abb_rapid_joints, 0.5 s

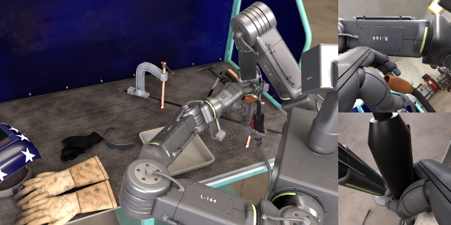R joints 141 3 135 136 -146 -58 -111, 180 -306 1120, -78 4 -62, 44 74 -51, 0, tips 13 33 102, 19 44 103, 6 47 104, -8 37 46, -18 35 43. L joints 100 14 -97 111 40 34 54, 248 -196 1320, -47 -76 -45, 31 34 -89, 34, tips 12 -16 105, 20 -63 105, 5 -63 106, -8 -34 55, -18 -33 50. Torso joints 841. Camera 180 677 1913, 26 -74 -62, -93 -37 5
T_ROB_R: MoveAbsJ [140.8,2.6,135.2,136.2,-146.4,-58.3,-111.0], vmax, fine, tool0;
T_ROB_R: g_MoveTo 0.0;
T_ROB_R: Set_thumb [12.9,33.5,102.0];
T_ROB_R: Set_index [19.4,43.5,103.3];
T_ROB_R: Set_middle [5.9,47.2,104.2];
T_ROB_R: Set_ring [-8.2,36.7,46.4];
T_ROB_R: Set_little [-18.3,34.8,42.9];
T_ROB_L: MoveAbsJ [100.2,13.6,-97.1,111.0,39.5,33.7,54.3], vmax, fine, tool0;
T_ROB_L: g_MoveTo 33.9;
T_ROB_L: Set_thumb [12.0,-16.1,105.0];
T_ROB_L: Set_index [19.9,-62.6,105.5];
T_ROB_L: Set_middle [5.4,-62.7,105.7];
T_ROB_L: Set_ring [-8.2,-33.8,55.2];
T_ROB_L: Set_little [-18.3,-32.8,49.9];
Set_torso [841.3];

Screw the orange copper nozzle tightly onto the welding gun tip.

T_ROB_R: MoveAbsJ [141.2,2.2,135.3,136.3,-146.5,-58.3,-111.0], vmax, fine, tool0;
T_ROB_R: Set_thumb [12.8,51.2,94.5];
T_ROB_R: Set_index [18.3,38.3,101.3];
T_ROB_R: Set_middle [3.8,29.4,91.2];
T_ROB_R: Set_ring [-8.6,36.2,46.6];
T_ROB_R: Set_little [-17.7,34.0,43.5];
T_ROB_L: MoveAbsJ [97.6,16.4,-94.9,116.9,47.9,22.2,57.7], vmax, fine, tool0;
T_ROB_L: g_MoveTo 34.4;
T_ROB_L: Set_thumb [12.1,-16.2,105.0];
T_ROB_L: Set_index [19.8,-63.2,105.5];
T_ROB_L: Set_ring [-8.2,-33.9,55.0];
T_ROB_L: Set_little [-18.1,-32.8,49.6];
